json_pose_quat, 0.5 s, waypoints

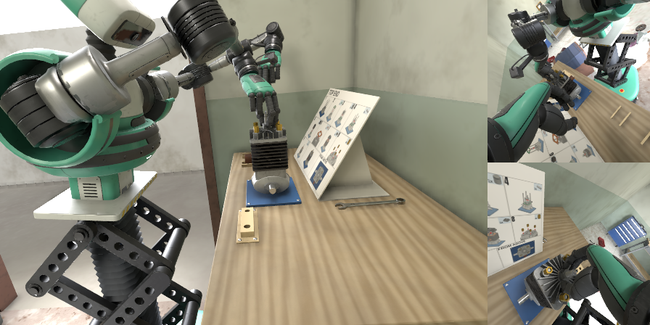R 419 100 212, 0 1 -100, 44 -90 -1, 23, tips 13 28 123, 24 67 125, 6 65 124, -9 42 56, -22 42 51. L 442 345 282, 0 -1 -100, 34 94 0, 20, tips 15 -30 124, 24 -65 126, 7 -64 125, -10 -40 66, -21 -39 59. Base. Camera 374 -680 347, -4 95 -30, 100 1 -9
{"right": {"position": [0.419, 0.100, 0.212], "rotation": [0.003, -0.974, -0.227, 0.000], "gripper": 0.023, "thumb": [0.013, 0.028, 0.123], "index": [0.024, 0.067, 0.125], "middle": [0.006, 0.065, 0.124], "ring": [-0.009, 0.042, 0.056], "little": [-0.022, 0.042, 0.051]}, "left": {"position": [0.442, 0.345, 0.282], "rotation": [0.000, 0.170, 0.985, -0.003], "gripper": 0.020, "thumb": [0.015, -0.030, 0.124], "index": [0.024, -0.065, 0.126], "middle": [0.007, -0.064, 0.125], "ring": [-0.010, -0.040, 0.066], "little": [-0.021, -0.039, 0.059]}, "base": [0.000, 0.000, 0.000]}

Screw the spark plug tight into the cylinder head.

{"right": {"position": [0.419, 0.098, 0.213], "rotation": [0.001, -0.709, -0.705, -0.001], "index": [0.025, 0.066, 0.125], "middle": [0.006, 0.064, 0.124], "ring": [-0.009, 0.041, 0.057]}, "left": {"thumb": [0.015, -0.030, 0.125]}}
